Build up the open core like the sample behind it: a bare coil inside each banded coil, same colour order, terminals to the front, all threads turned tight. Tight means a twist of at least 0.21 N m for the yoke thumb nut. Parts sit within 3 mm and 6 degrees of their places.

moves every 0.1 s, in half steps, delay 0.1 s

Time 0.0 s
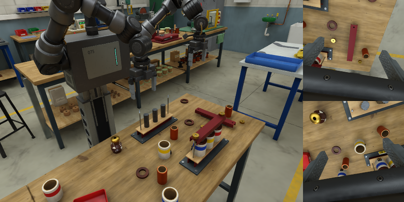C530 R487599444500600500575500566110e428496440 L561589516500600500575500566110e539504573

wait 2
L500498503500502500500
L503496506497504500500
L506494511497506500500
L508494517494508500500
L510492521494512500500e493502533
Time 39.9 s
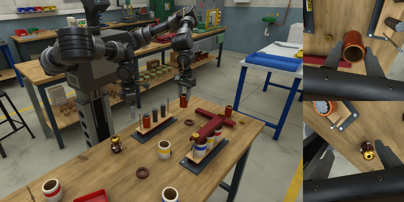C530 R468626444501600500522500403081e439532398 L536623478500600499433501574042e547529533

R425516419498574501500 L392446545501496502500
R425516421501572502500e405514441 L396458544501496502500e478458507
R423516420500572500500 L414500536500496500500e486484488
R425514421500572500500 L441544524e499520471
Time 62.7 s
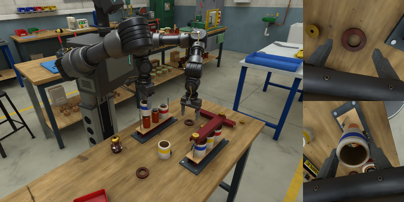C530 R487626464500600500448500586058e485528411 L551662486500600500418500557079e565560536

hold
hold
R499498498
R499498498 L499498498
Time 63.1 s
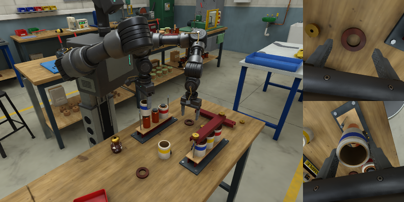C530 R487626464500600500448500585058e484528411 L550662486500600500418500557079e565560536

hold
hold
hold
R500508500 L498524501
R500516500502500499500 L498548501
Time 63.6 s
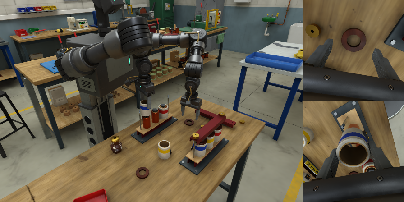C530 R487626464500600499448500585058e484528410 L550662485500600500418500557079e565560535

R500520500 L498556501
R502518499 L501544497500500500464
R500516500 L500524500
R498518501 L498510501
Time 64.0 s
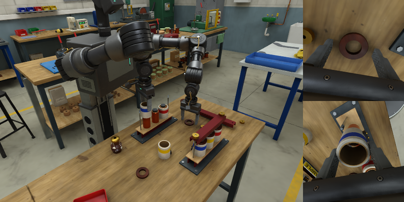C530 R487630464500600500448500585058e486532410 L550670485500600500418500557079e564566534

R498532501
R498546501
R500556500e520548508
R500556500e519550506
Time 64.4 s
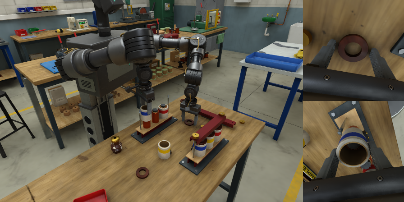C530 R487636464500600500448500586058e488538411 L550672485500600500418500557061e564568534

R500550500e515544508
R498538501
R498524501
R500514500
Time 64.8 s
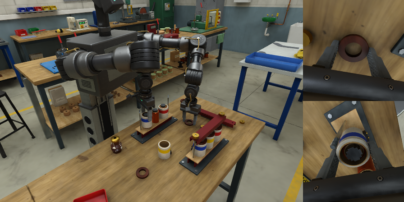C530 R487646464500600500448500586058e492547412 L550672485500600500418500557057e564567534

hold
hold
R498502501500500500513
hold
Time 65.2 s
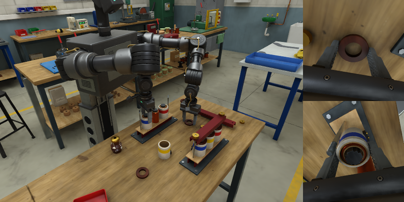C530 R487648464500600500448500585058e492548412 L550672485500600500418500557057e564567534

hold
hold
R500494500500500500510
R500464500
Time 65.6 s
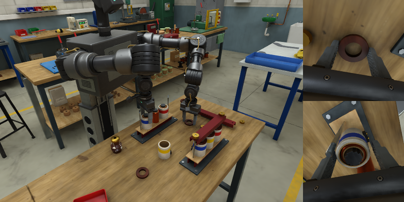C530 R487649464500600500448500585071e492549412 L550672485500600500418500557057e564567534

R503432496500498500500 L500494500
R509408482500482500500 L494464501
R516404465500466500500 L485428501
R525418447500448500500 L471402501
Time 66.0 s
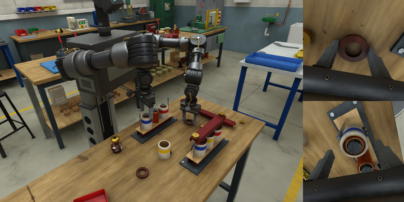C530 R488638463500600500445500583081e488539410 L550670485500600500418500557057e564566534

R530442435500438500500e442452444 L458392501
R536474430500432500500 L450390503
R536502430498432501500 L446390505e483412497
R536524430498430501500 L444392504
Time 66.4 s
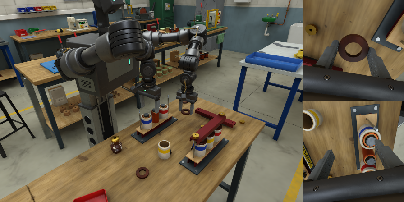C530 R493626452500600501418500557081e478529399 L543650486500600499418500557057e564552536

R533532429500430500500 L441394503
R534538426500430500500 L430406504
R535538428499430498500 L417422504
R534542431499430498500e486526473 L400456506
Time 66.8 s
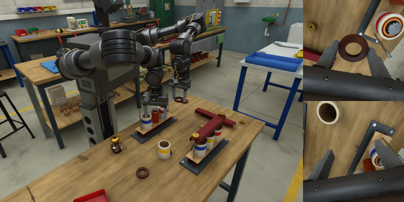C530 R500631438499600501401499514081e473535390 L532630487500600499418501557057e560536535

R534546431499432498500e488526477 L392486508
R530552440499440498500e495532482 L415532505
R526554449499450498500e499536485 L450564503
R519552466500466500500e504536491 L480572501
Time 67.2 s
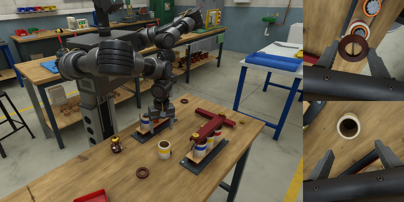C530 R506640425500600500404500471081e471541385 L513626488501600500418501557057e554531525

R511544481500482500500e504528495 L496558502
R504526495e504516498 L500530500
R498510501499498498500e503508501 L498512501
L497500499499502498500
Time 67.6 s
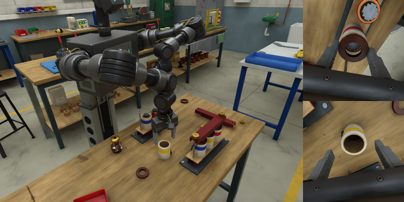C530 R509648420499600501410500456081e472546384 L511637488500600500418499557057e555541520

R498498501 L498500501
hold
hold
hold
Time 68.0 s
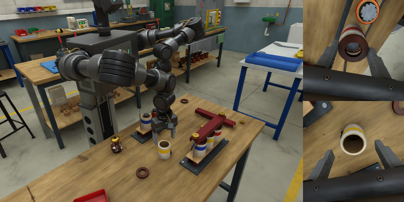C530 R509649421500600500410500456081e472546384 L510637488500600500418500558057e555541519

hold
R499500503
R499500503
hold
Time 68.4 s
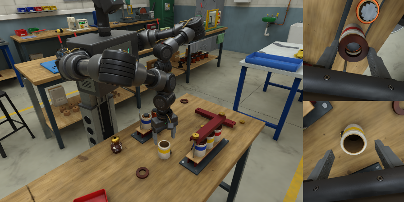C530 R509648421500600500410500456081e472546384 L511637488500600500418500558057e555541519

L501500502
hold
hold
R500526500 L500504500
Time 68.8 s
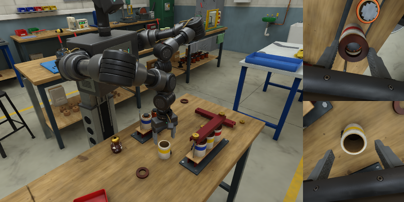C530 R509648421500600500410500456081e472546384 L511638488500600500418500558057e555541520

R499552498 L500508500502500499500
R499564498 L500512500
R502548499500500500464 L499514498
R500528500 L500514500
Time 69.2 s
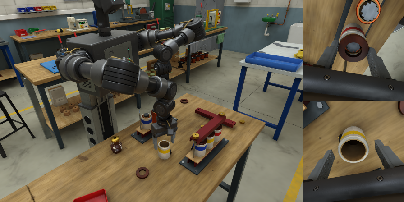C530 R509657421500600500410500456081e474552384 L511639488501600501418500558057e555542519

L500514500
L501510502
L498508501
L500504500
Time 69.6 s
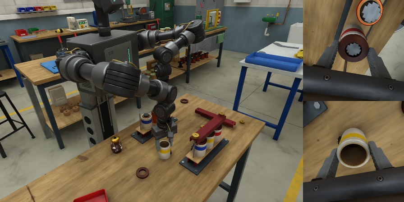C530 R509660421500600500410500456058e474555384 L511642488501600501418500558057e555545518

hold
L500500500
hold
hold
L500500500500500500512
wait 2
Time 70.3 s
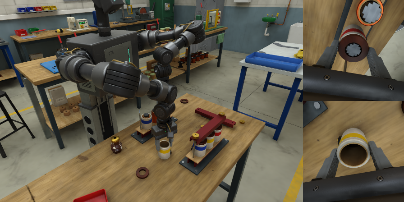C530 R509660421500600500410500456058e474555384 L511642488501600501418500558057e555546518

hold
R498480505500494500500 L502484504500500500510
R497450515500484500500 L505454511
R495424534500466500500 L523448531
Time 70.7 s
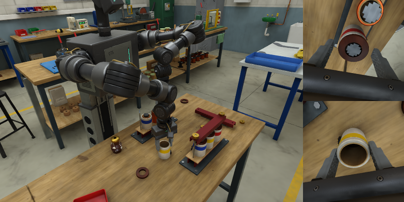C530 R509659421500600500411500455058e474555384 L511642488501600501418500558079e555545518

R491418554500446500500e508430529 L543474561500502500500e530474581
R489426566500432500500e515432537 L561510585500504500500e546506607
R491436570500426500500e517438543 L571528594e547524618
R490442568500424500500e516446544 L572534593501504502500e541534625
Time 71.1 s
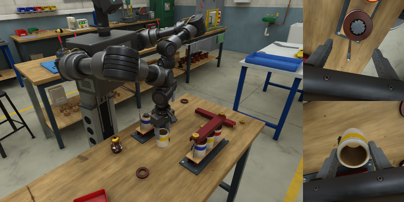C530 R507645429500600500429500430058e475543389 L518636497501600500419500559079e560540532

R487444567500424500500e516452544 L569532591500504500500
R485444568500426500500e515452546 L565532593500504500500
R486446570500426500500e513448552 L560532595500504500500
R486448570500426500500 L558532601500504500500
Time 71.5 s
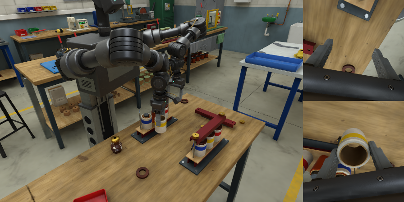C530 R505635442500600500472500404058e478533397 L531642515500600500421500561079e567547557

R488452569500426500500 L554532601
R488458569501426502500 L554532601499504498500
R487466567501426502500 L554532596
R487474567500426500500 L553536590502504499500e466532614
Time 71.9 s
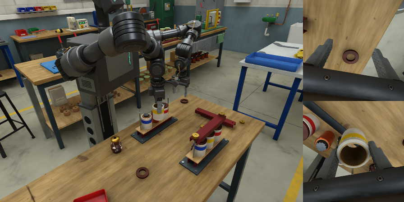C530 R503625456500600499522499402058e481524407 L542649534500600500422500563079e565554584

R487476567502426499500 L548544577e469530585
R487484567502426499500 L537550555e478528558
R487494563500428500500 L522550529e489530528
R491512552500442500500 L507536510e499520503
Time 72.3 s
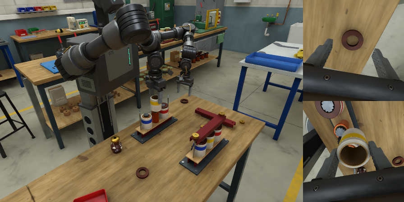C530 R500622467500600500561500421058e483520418 L551656549500600500423500564079e559561603

R494528532501464502500 L501518502
R497530515501484502500
Re511508508
hold
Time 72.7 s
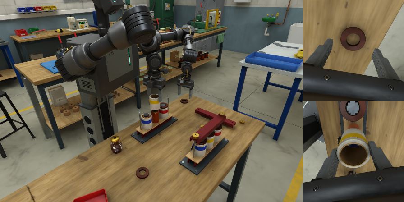C530 R499625476499600500584500446058e487523425 L553662551500600500423500564079e559563604

hold
L497500499500502500500
hold
hold
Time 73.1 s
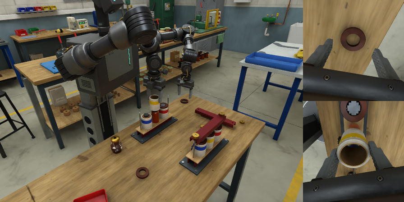C530 R499626476499600500584500446058e488523426 L552662551500600500423500564079e559563603

L500500500
hold
hold
R499498498
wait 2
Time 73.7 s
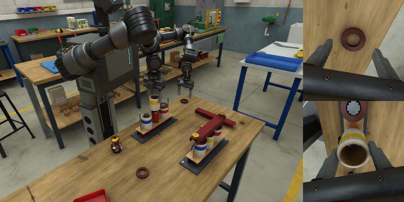C530 R499626476500600500584500446058e488523426 L553662551500600500424500565079e559563603

hold
R498508501500496500500 L500524500
R498516501500494500500 L499546498
R500520500500494500500 L500556500
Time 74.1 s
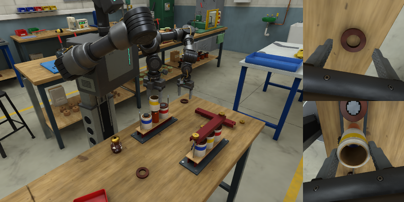C530 R498627476500600500585500448058e488523426 L552664551500600500424500565079e559563603

R502516499 L502544499498500501464
R500516500 L500524500
R498520501
R496532502
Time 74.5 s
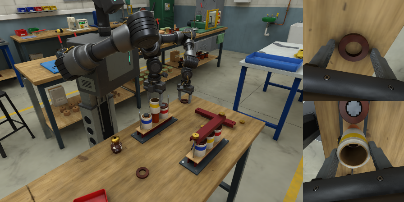C530 R499631476500600500586500449058e490526426 L553672551499600500424499565064e560569602

R498546501
R500556500
R500556500e518544509
R500550500e515538508
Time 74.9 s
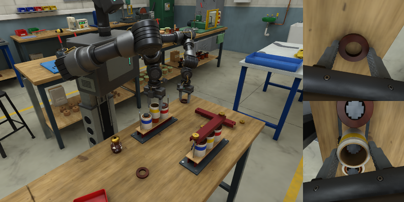C530 R499641476499600499586500449058e493533427 L553672551499600500424500565056e560569602

R497538499e511528503
R499524498
R499514498
hold
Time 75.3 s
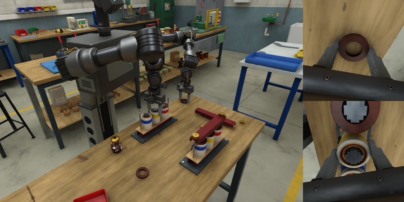C530 R499648476500600500586500449058e496540428 L553672551500600500424500565056e560569602

R500500500
hold
hold
R498502501500500500513
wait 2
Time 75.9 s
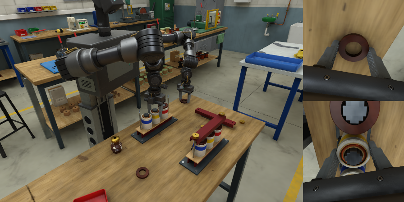C530 R499648476500600500586500449058e496540428 L553672551500600500424500565056e560569602

hold
R499478498500500500508 L497482495
R499442498 L491450487
R496416479 L480422470
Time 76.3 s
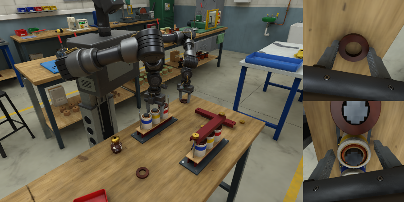C530 R499648476500600499586500449079e496540428 L552671551499600500424500565056e560569602

R489410447500502500500 L466410446
R481422415502506499500e438432413 L456412428e526440419
R479438394502508499500e429442399 L453418416e529434398
R478460381500508500500e427462396 L453424412
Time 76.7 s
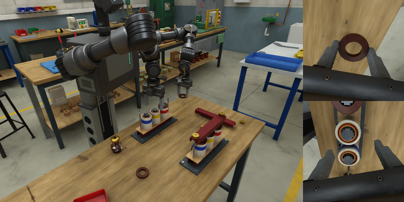C530 R497631468500600500585500448079e487526418 L547655542500600499424500565056e563560594

R477482379498506501500e429486395 L453426412
R477508384500506500500e435512399 L454426414
R478532386500508500500e442530404 L453424412
R478550386500508500500e446542411 L454426409
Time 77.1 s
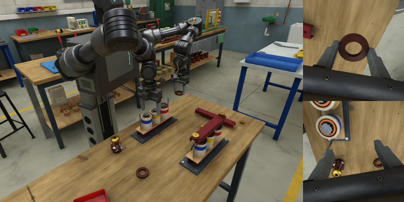C530 R493627446501600500583500444079e473523398 L538641525500600500424500565056e566546573

R479560387498506501500 L452426410
R479562389498506501500 L441438415
R480562394500506500500e436570418 L427456418
R479562392500508500500e426582416 L413478421
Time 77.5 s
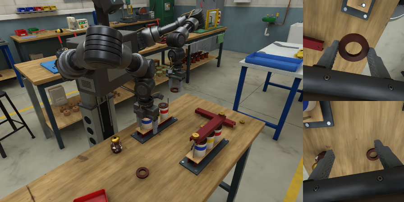C530 R489638424500600500580500440079e463532382 L529627508500600500424500565056e562533553

R479564394500506500500e422592423 L406492422
R480568398500506500500e429582440 L408504417
R484570412499506498500e439572455 L419516411
R489566434e459566472 L430532412
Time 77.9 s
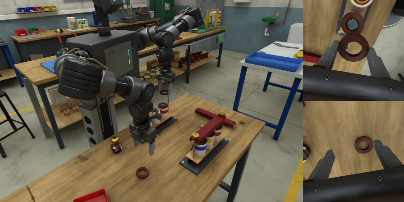C530 R485648406500600501578501437079e448548367 L514624495500600500424500565056e554528528

R494558462e475560481 L445546423
R496540484e493544495 L461554446
R500520496498502501500 L478554471
L493540490
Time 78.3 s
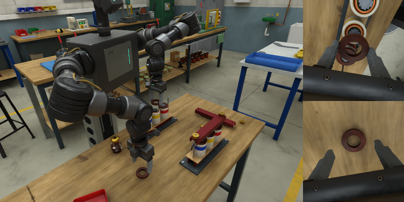C530 R483661394500600500576500435079e442559362 L501631479500600500424499565056e545535508

R502498504500500500500 L499520498
hold
hold
hold
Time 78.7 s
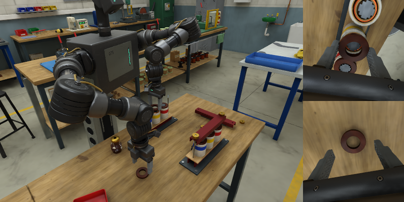C530 R483662394500600500576500435079e442560362 L499637476499600500424500565056e545540505

R500524500 L501504502
R500546500 L501510502502500499500
R498554501 L501514502
R500542500500500500464 L500516500
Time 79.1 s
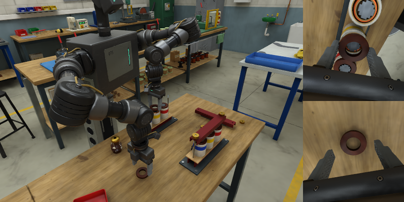C530 R483666394500600500576500435079e443563363 L499638476500600500424500565056e545540505

R500524500 L498514501
L498514501
L500510500
L500510500
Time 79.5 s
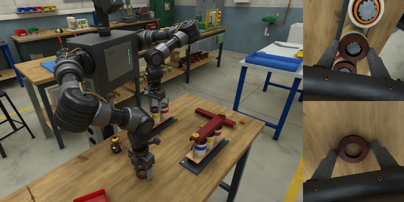C530 R483672394500600500576500435064e444567363 L499641476500600501424500565056e545543504

hold
hold
hold
hold
